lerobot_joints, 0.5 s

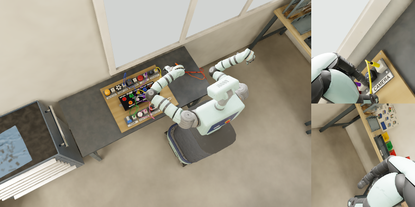R joints 68 5 65 133 -36 -122 8, 270 -519 1059, -25 -4 -97, 17 -99 0, 11, tips 13 23 104, 13 55 105, 5 37 62. L joints 81 45 -66 109 91 -125 125, 518 118 973, -4 19 -98, -99 -16 1, 11, tips 13 -23 104, 13 -56 105, 5 -36 62. Torso joints 243. Base. Camera -154 722 2694, 26 -22 -94, -47 -88 7
{"right_j1.pos": 68.4, "right_j2.pos": 4.5, "right_j3.pos": 65.2, "right_j4.pos": 132.6, "right_j5.pos": -36.0, "right_j6.pos": -121.8, "right_j7.pos": 8.3, "right_grip.pos": 13, "right_thumb_x.pos": 13.0, "right_thumb_y.pos": 22.7, "right_thumb_z.pos": 104.2, "right_index_x.pos": 13.1, "right_index_y.pos": 55.3, "right_index_z.pos": 104.9, "right_middle_x.pos": 5.5, "right_middle_y.pos": 36.5, "right_middle_z.pos": 62.2, "left_j1.pos": 80.9, "left_j2.pos": 45.0, "left_j3.pos": -66.1, "left_j4.pos": 109.3, "left_j5.pos": 91.1, "left_j6.pos": -125.4, "left_j7.pos": 125.0, "left_grip.pos": 13, "left_thumb_x.pos": 12.8, "left_thumb_y.pos": -22.9, "left_thumb_z.pos": 104.4, "left_index_x.pos": 12.6, "left_index_y.pos": -55.7, "left_index_z.pos": 105.4, "left_middle_x.pos": 5.4, "left_middle_y.pos": -36.4, "left_middle_z.pos": 62.2, "t1.pos": 242.6, "forward.pos": 0.0, "left.pos": 0.0, "turn_left.pos": 0.0}

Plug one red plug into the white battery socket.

{"right_j1.pos": 68.3, "right_j2.pos": 4.4, "right_j3.pos": 65.3, "right_j4.pos": 132.6, "right_j5.pos": -36.0, "right_j6.pos": -121.7, "right_j7.pos": 8.4, "right_grip.pos": 13, "right_thumb_x.pos": 12.7, "right_thumb_y.pos": 22.9, "right_thumb_z.pos": 104.0, "right_index_x.pos": 12.6, "right_index_y.pos": 55.9, "right_index_z.pos": 104.7, "right_middle_x.pos": 5.5, "right_middle_y.pos": 36.6, "right_middle_z.pos": 62.2, "left_j1.pos": 88.5, "left_j2.pos": 17.8, "left_j3.pos": -76.7, "left_j4.pos": 86.4, "left_j5.pos": 82.6, "left_j6.pos": -129.5, "left_j7.pos": 105.6, "left_grip.pos": 13, "left_thumb_x.pos": 12.6, "left_thumb_y.pos": -22.2, "left_thumb_z.pos": 104.0, "left_index_x.pos": 12.9, "left_index_y.pos": -56.0, "left_index_z.pos": 105.5, "left_middle_x.pos": 5.3, "left_middle_y.pos": -36.5, "left_middle_z.pos": 62.4, "t1.pos": 243.6, "forward.pos": 0.0, "left.pos": 0.1, "turn_left.pos": 0.0}
